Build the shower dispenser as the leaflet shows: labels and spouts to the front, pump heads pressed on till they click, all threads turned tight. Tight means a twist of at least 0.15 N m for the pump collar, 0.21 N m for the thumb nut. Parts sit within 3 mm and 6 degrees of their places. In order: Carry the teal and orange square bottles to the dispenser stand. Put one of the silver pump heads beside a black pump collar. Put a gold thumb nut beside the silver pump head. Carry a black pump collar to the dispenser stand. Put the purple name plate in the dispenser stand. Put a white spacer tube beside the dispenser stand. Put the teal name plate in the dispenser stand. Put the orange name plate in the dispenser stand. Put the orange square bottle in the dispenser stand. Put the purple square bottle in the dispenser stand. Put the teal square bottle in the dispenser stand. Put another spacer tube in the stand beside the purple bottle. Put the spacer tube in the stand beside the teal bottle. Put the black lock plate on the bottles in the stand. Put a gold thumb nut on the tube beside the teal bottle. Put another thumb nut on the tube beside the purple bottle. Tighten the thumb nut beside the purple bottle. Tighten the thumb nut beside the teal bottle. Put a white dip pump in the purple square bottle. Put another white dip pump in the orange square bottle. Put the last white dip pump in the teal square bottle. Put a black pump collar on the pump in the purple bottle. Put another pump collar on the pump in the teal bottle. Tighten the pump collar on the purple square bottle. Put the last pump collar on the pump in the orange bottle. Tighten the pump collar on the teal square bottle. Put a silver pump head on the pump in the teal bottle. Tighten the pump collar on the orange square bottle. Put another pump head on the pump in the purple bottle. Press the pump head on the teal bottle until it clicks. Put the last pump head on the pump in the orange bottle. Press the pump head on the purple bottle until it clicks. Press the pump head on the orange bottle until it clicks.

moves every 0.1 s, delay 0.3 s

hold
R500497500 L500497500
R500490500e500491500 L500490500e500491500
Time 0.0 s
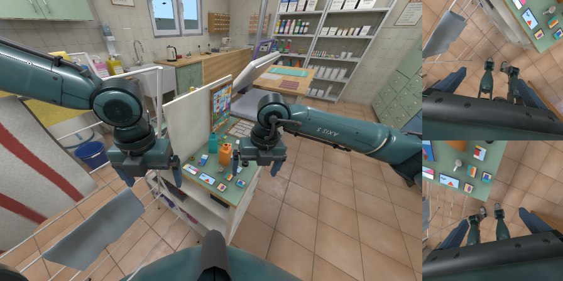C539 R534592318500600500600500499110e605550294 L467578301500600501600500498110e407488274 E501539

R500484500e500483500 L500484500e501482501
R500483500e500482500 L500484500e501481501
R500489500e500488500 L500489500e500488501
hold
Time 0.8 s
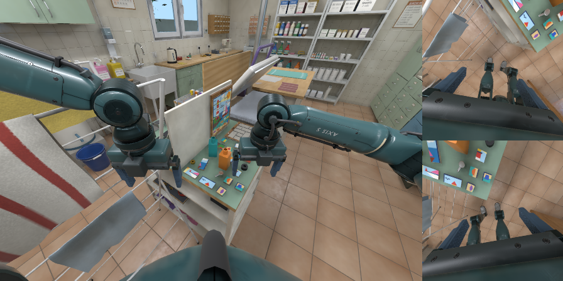C539 R534593318500600500600500499110e605550294 L467578301500600501600500498110e407488274 E501539

hold
B500498502
B501495505
B501492509
B501489512
B502486515
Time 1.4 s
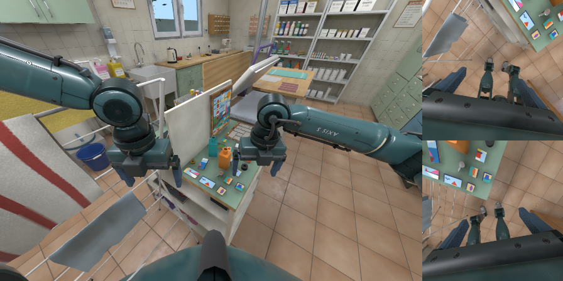C539 R534592318500600500600500499110e605550294 L467578301500600501600500498110e407488274 E501539

B503483517
B503480520
B503478523
B503476525
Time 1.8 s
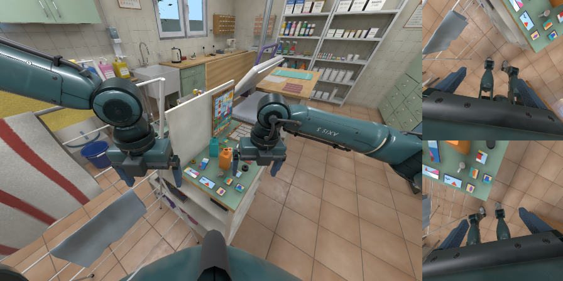C539 R534592318500600500600500499110e605550294 L467578301500600501600500498110e407488274 E501539

B503474528
B504472530
B505470532
B505468534
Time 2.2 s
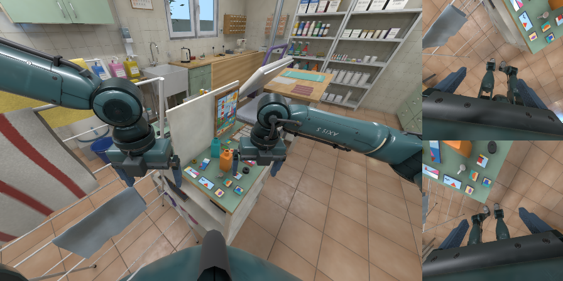C539 R534592318500600500600500499110e605550294 L467578301500600501600500498110e407488274 E501539

B505466536
B505465537
B506464538
B506462539
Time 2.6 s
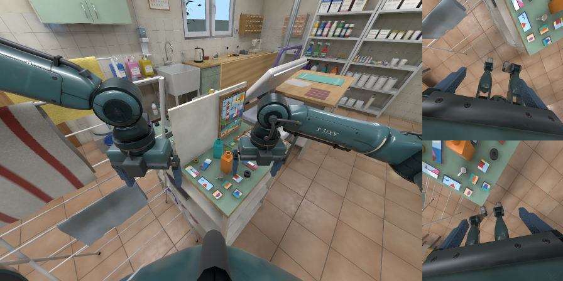C539 R534592318500600500600500499110e605550294 L467578301500600501600500498110e407488274 E501539

B506461540
B506461541
B506461542
B506461542
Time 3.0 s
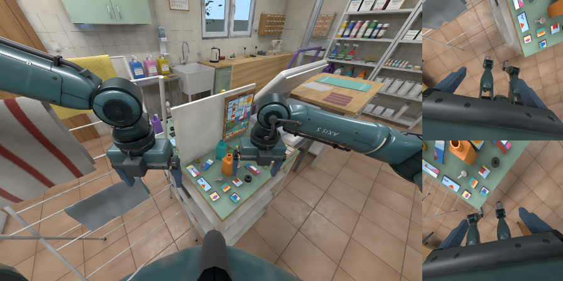C539 R534592318500600500600500499110e605550294 L467578301500600501600500498110e407488274 E501539

B506461541
B507461541
B506462540
B506463540
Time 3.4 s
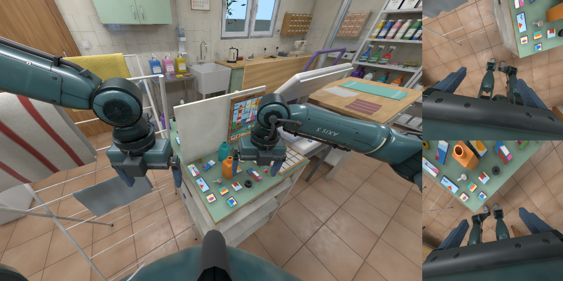C539 R534592318500600500600500499110e605550294 L467578301500600501600500498110e407488274 E501539

B506464538
B506465537
B505466536
B504468534
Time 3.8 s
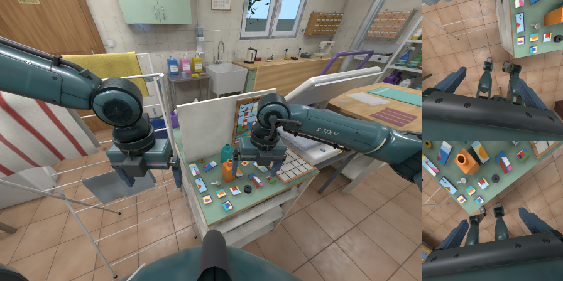C539 R534592318500600500600500499110e605550294 L467578301500600501600500498110e406488274 E501539

B504470532
B504471530
B504473528
B504476525
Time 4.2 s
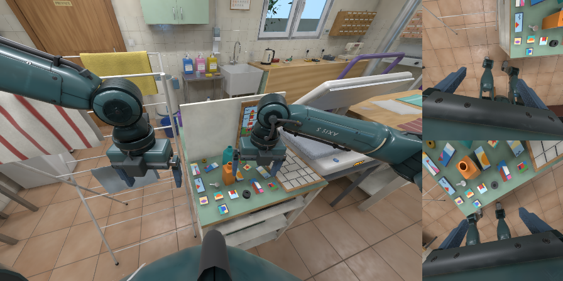C539 R534592318500600500600500499110e605550295 L467578301500600501600500498110e407488272 E501539

B503479523
B503481520
B502484517
B502486514
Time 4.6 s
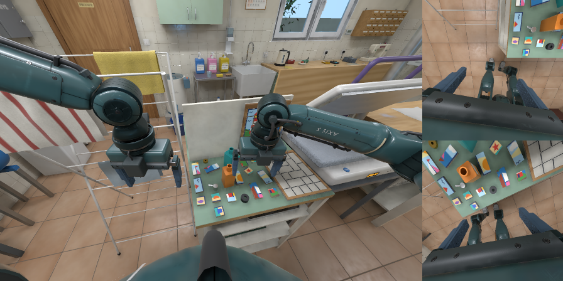C539 R534592318500600500600500499110e605550295 L467578301500600501600500498110e407488273 E501539

B501489512
B501492509
B501495505
hold
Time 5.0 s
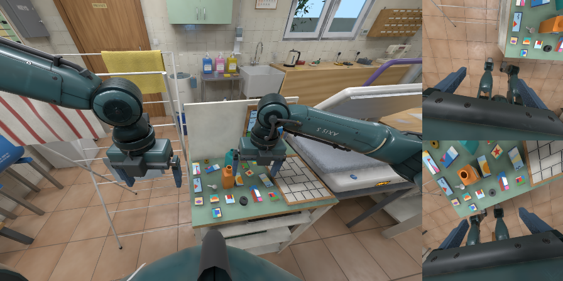C539 R534592318500600500600500499110e605550294 L467578301500600501600500498110e406488274 E501539

hold
hold
R498503512500507500460
R497507525500514500460
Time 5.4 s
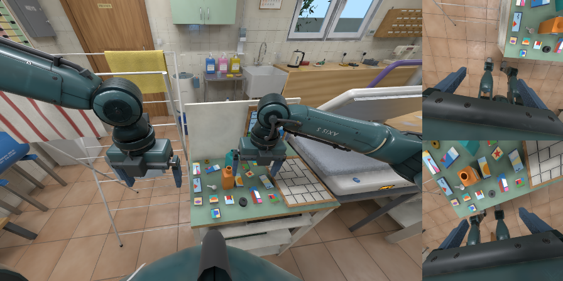C539 R534592318500600500600500499110e605550294 L467578301500600501600500498110e406488274 E501539

R495510532500517500460
R495511534500517500464
R495511535500518500500
R495510535500519500500
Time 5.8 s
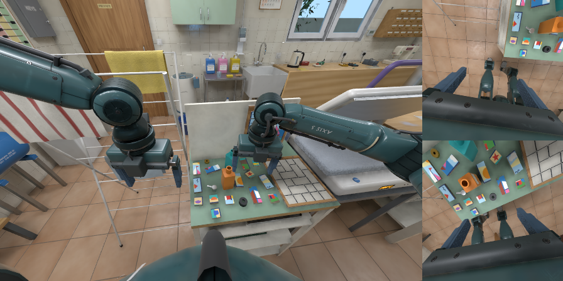C539 R534594324500600500599500489098e603550296 L467578301500600501600500498110e407488274 E501539

R495510534501519500500
R495510534501519500500
R495510535501518500500
R495510535501518500500
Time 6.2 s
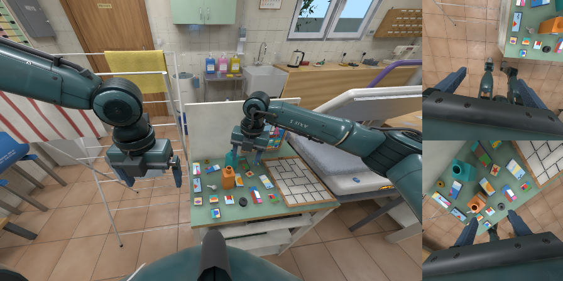C539 R531598339500600499593499462062e595552300 L467578301500600501600500498110e407488274 E501539

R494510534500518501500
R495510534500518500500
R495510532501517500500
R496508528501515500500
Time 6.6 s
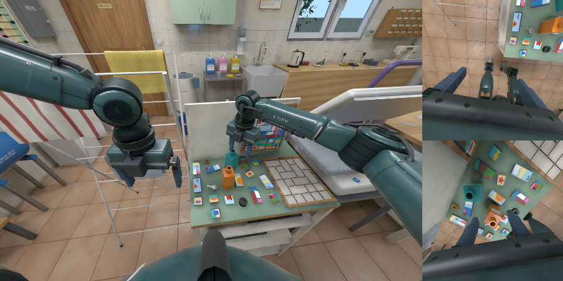C539 R529603354500600500579499438062e585553304 L467578301500600501600500498110e407488274 E501539

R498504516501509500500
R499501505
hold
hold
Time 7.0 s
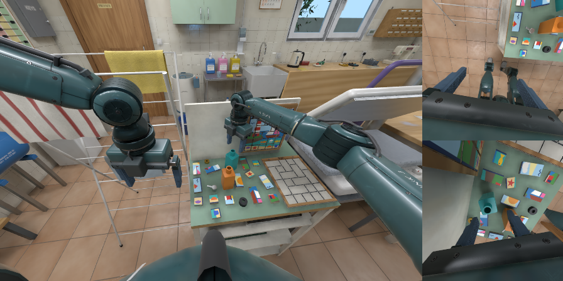C539 R527607368500600499560499420062e572553307 L467578301500600501600500498110e407488274 E501539

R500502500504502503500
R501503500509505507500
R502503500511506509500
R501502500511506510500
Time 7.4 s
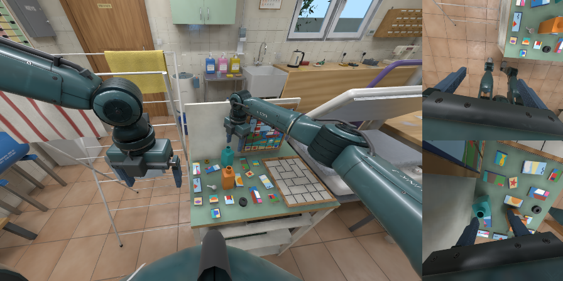C539 R527607369500600500558500419062e571553308 L467578301500600501600500498110e407488274 E501539

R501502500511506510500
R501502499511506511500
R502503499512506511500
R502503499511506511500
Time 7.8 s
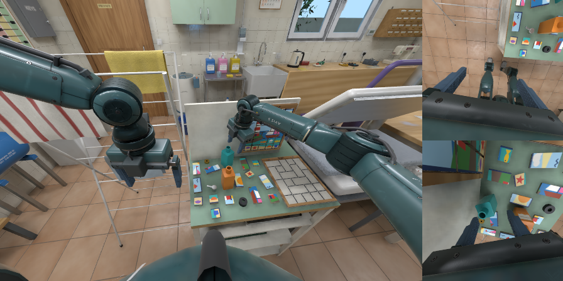C539 R527609369488598515550519416062e584557304 L467578301500600501600500498110e406488274 E501539

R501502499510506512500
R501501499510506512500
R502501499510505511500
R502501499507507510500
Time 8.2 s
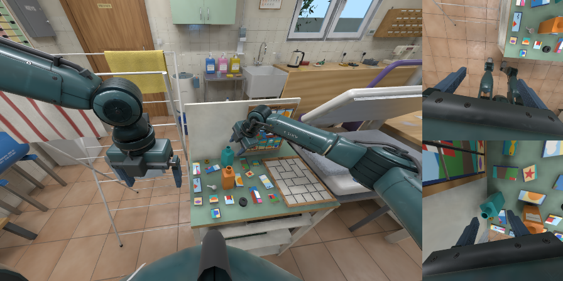C539 R528610368475591533537541417062e596562297 L467578301500600501600500498110e406488274 E501539

R501501500499517514500
R500501500490527518500
R500501500485531520500
R500500500484532521500
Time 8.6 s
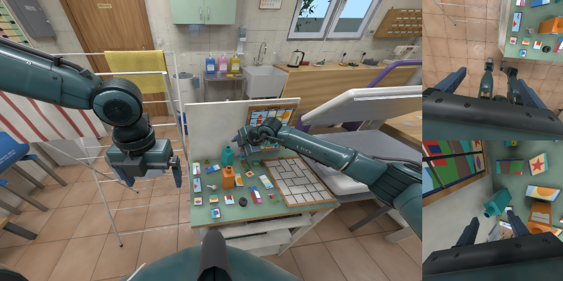C539 R528610368465581546524556420062e604567290 L467578301500600501600500498110e406488274 E501539

R500500500485533520500
R500501500485533520500
R500500500485533520500
R500500500486530519500
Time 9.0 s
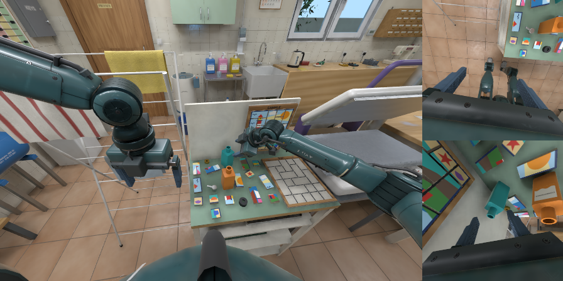C539 R528610368462579549469539413062e603572288 L467578301500600501600500498110e407488274 E501539

R500500500491519512500
hold
R500501500
R500501500500500500500
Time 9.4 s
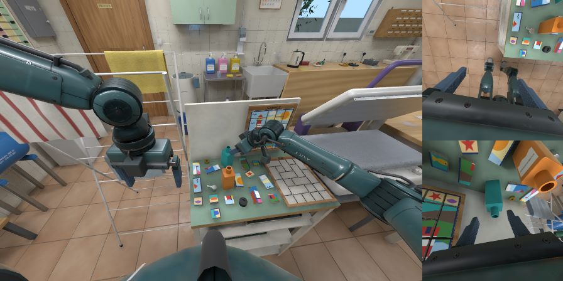C539 R528610368463579549425505435062e601576287 L467578301500600501600500498110e407488274 E501539

hold
R499501500
R495509503
R490518506
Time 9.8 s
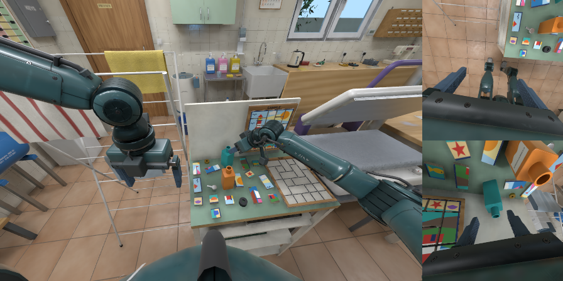C539 R528610368463579549420500440062e601577287 L467578301500600501600500498110e407488274 E501539

R488523511
R488525515
R488525516
R489523514
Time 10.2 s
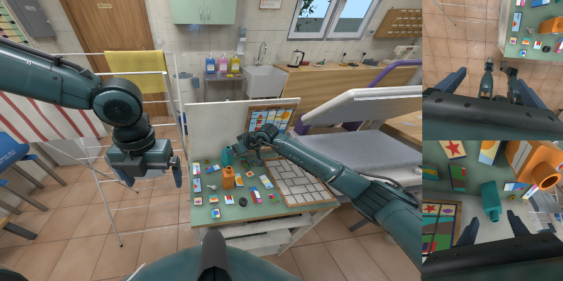C539 R525616370463579549420500439062e599578288 L467578301500600501600500498110e407488274 E501539

R493514508
R498505503
hold
R500500499500500500482
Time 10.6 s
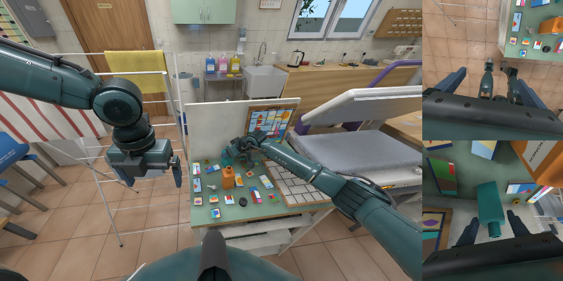C539 R520626376463579549421500439062e590582291 L467578301500600501600500498110e407488274 E501539

hold
R500500500
hold
hold
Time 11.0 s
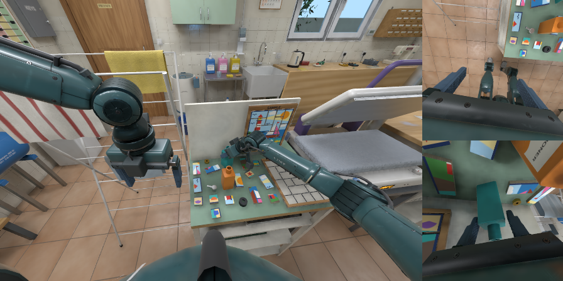C539 R520626376463579549421500439055e589582291 L467578301500600501600500498110e407488274 E501539

hold
R500500500500500500495
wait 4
R500496500
R500491499500501500500
R498486494499506500500
R496483487499512499500
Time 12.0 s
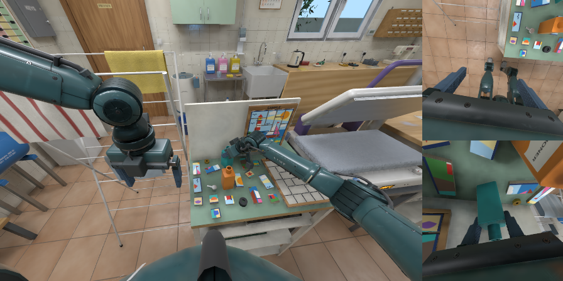C539 R520626376463579549421500439048e589582291 L467578301500600501600500498110e407488274 E501539

R494485481499515499500
R493491478500515499500
R493497476500515499500
R493501476501515500500
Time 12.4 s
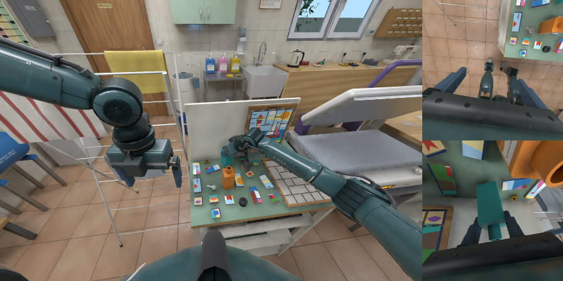C539 R519620372469579553414500449048e590581291 L467578301500600501600500498110e407488274 E501539

R494507481501515501500
R496514486501513501500
R499519487501507500500
R501518487
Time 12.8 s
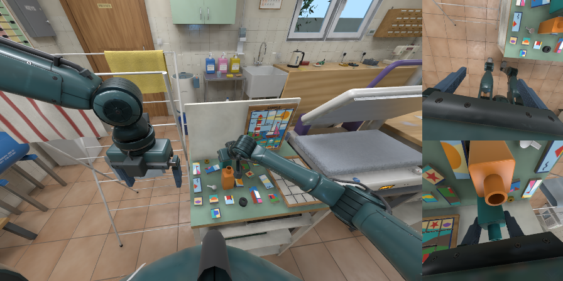C539 R516619362482579559405501470048e589585289 L467578301500600501600500498110e407488274 E501539

R502511492
R501504497
hold
hold
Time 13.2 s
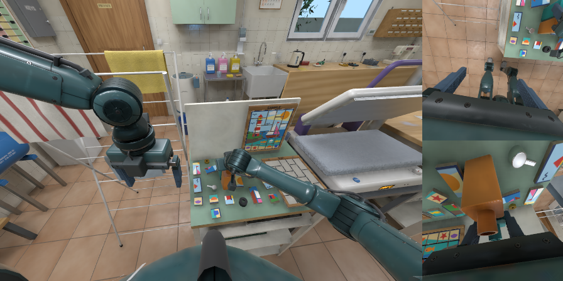C539 R516626357488578561402501479048e587590285 L467578301500600501600500498110e407488274 E501539

R500502500499500500510
R500502500499500500508
hold
R500500500
R501498499
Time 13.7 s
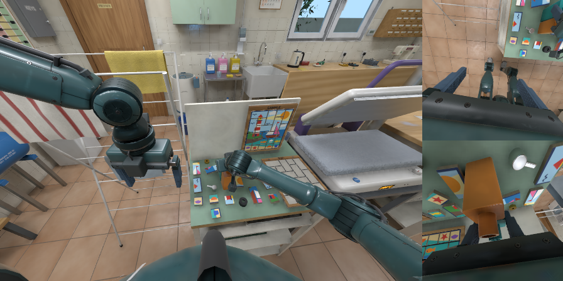C539 R516626356487578561402500479049e588591285 L467578301500600501600500498110e407488274 E501539

R502490493
R503482486
R503476482
R503475482499500499500
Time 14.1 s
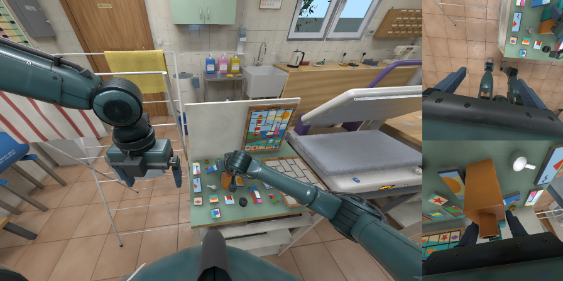C539 R516626356487579561402500479056e588591285 L467578301500600501600500498110e407488274 E501539

R503481488494498496500
R501489494489495494540
R500492497486493493540
R500491497485493493540
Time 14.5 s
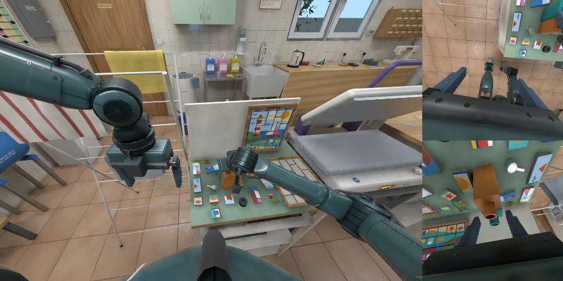C539 R518616348488579559402501479056e591589285 L467578301500600501600500498110e407488274 E501539

R500490497486493494540
R500491498486492495533
R500491499485492495500
R500491499485493495500
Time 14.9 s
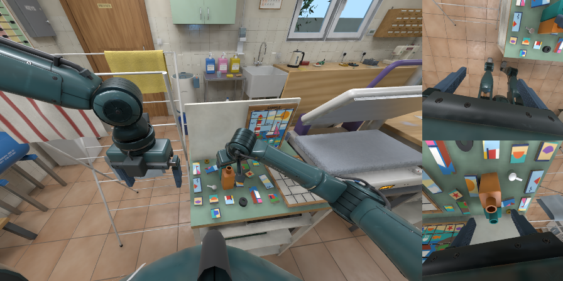C539 R518612347492591541405506468082e588583291 L467578301500600501600500498110e407488274 E501539

R499492501485493495500
R499494503486492496500e486481514
R499497505487492497500e489478513
R499501505489490498500e491478511
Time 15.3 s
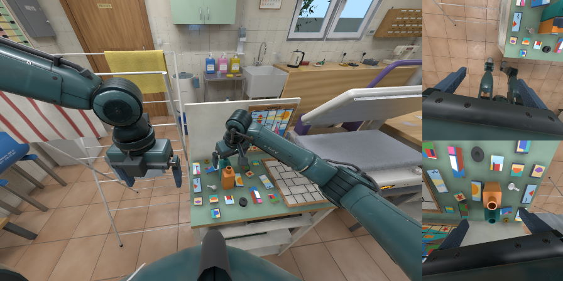C539 R518608346496598519410505457110e583577297 L467578301500600501600500498110e407488274 E501539

R499501503493474498500e496480508
R500500501498456499500
R501500500500448500500
R500500500500447501500
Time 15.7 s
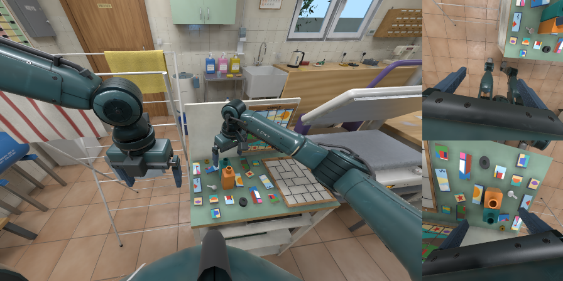C539 R518607348500600501419500441110e577568303 L467578301500600501600500498110e407488274 E501539

R500500500500447501500
R500500500501450500500
R500500500501469500500
R500500500500489500500
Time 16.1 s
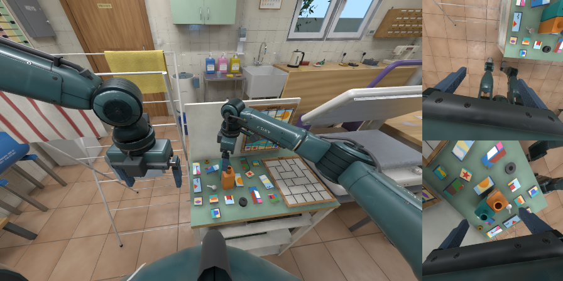C539 R518607348500600499483499401110e578563304 L467578301500600501600500498110e407488274 E501539

R500500501500498500500
hold
R500500500
R500502500
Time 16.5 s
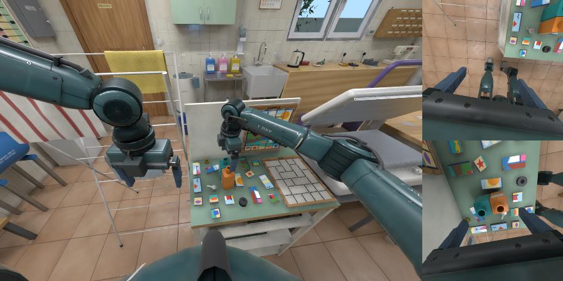C539 R518607348500600500521500402110e579561304 L467578301500600501600500498110e407488274 E501539

R501511502
R502521503
R502529502
R500532501
R500533500
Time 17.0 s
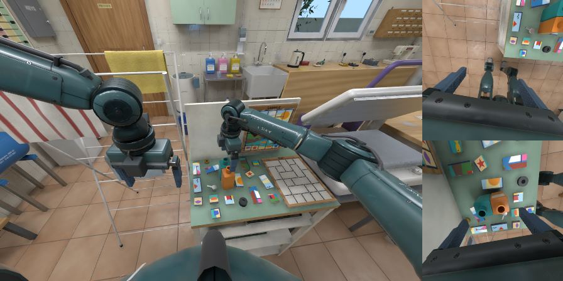C539 R518609349500600500521500402110e579562304 L467578301500600501600500498110e407488274 E501539

R500529500
R500518500
hold
R500500500
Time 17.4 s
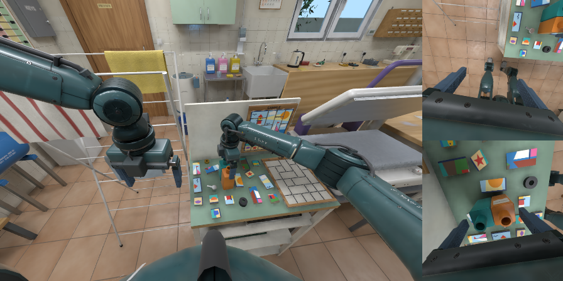C539 R518623349500600500521500402110e578567303 L467578301500600501600500498110e407488274 E501539

R500500500500500500481
hold
hold
hold
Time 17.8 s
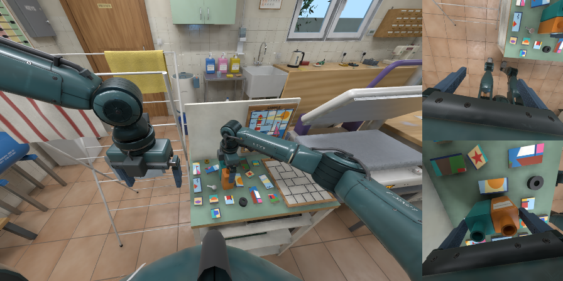C539 R518627349500600500521500402110e577569302 L467578301500600501600500498110e407488274 E501539

hold
hold
hold
R500500500500500500506
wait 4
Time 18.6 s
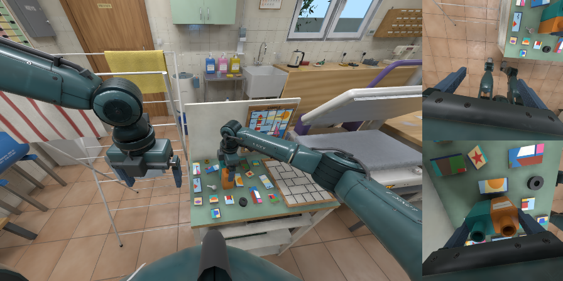C539 R518627350500600500521500402095e577569302 L467578301500600501600500498110e407488274 E501539

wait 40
R500495500 L509511507502494502460e512504516
R502488499 L518523514503488504460e525510532
R512476496 L523530519504485505460e532517539
R523467491 L524531520505484506460e532524540
R533468486 L525531519506483505460e536524536
R541475482 L525531520507483504460e543517528
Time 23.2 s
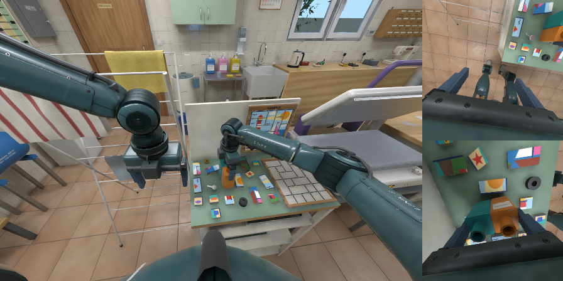C539 R519624349500600500521500402095e578568302 L472585305496600503599504510096e412490280 E501539

R545481481 L525531520507484504460
R547484480 L525531520507484504468e545521520
R547487479 L525530520508484504500e539528519
R547488480 L524530520509484504500e539530516
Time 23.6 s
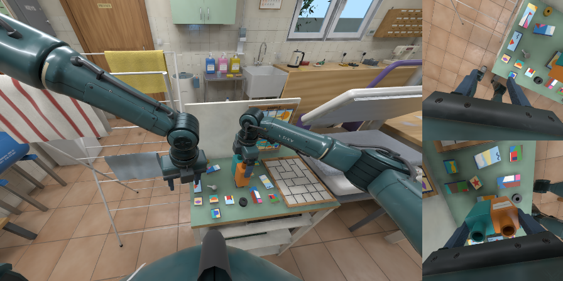C539 R535611343500600501521501402095e593563298 L483599314487599509593509535060e428499296 E501539

R547489480 L524531520509484504500e535535514
R547490479 L525531520509484503500e533537511
R544492481 L525530520509485502500e529542509
R538492484 L524530520509485502500e525548507
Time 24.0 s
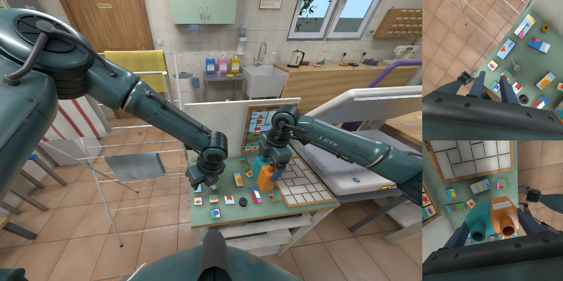C539 R553606335500600500521500402095e611560287 L493610321478596515583510555032e447510304 E501539

R522495491 L522528518509486502500e520549504
R507498497 L519524515508488502500e519544500
L511514509505493501500e511527499
hold
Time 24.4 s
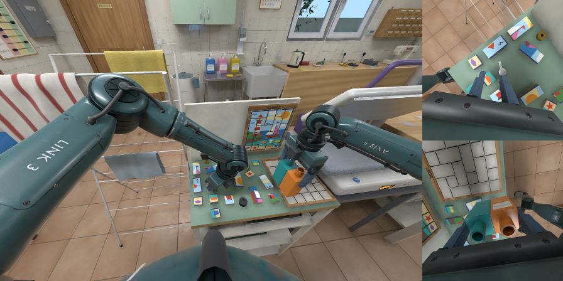C539 R573602327500600500521500402095e624556273 L505625331469593522565504576032e460529308 E501539

L499499501
hold
hold
hold
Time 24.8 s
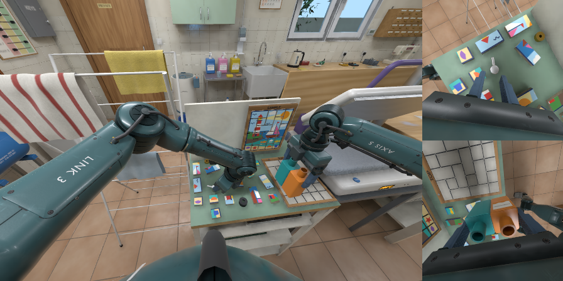C539 R573602326500600500521500402095e625555271 L509630334465591524558500582032e465541308 E501539

hold
Re500500500 L497511505e495515501
L493522510501500500500e491532502
L490528510e490532500
L490525508e494523499
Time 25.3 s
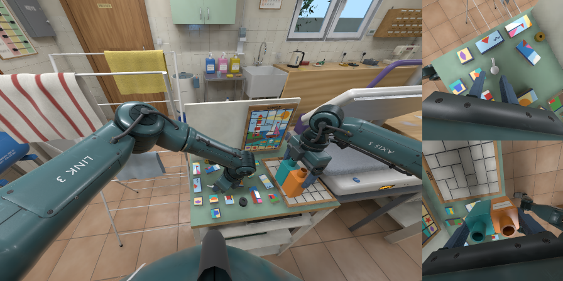C539 R573602326500600500521500402095e625555271 L509630334466591524558500581032e465541308 E501539

L494515504500500500500
hold
hold
L500500500500500500482
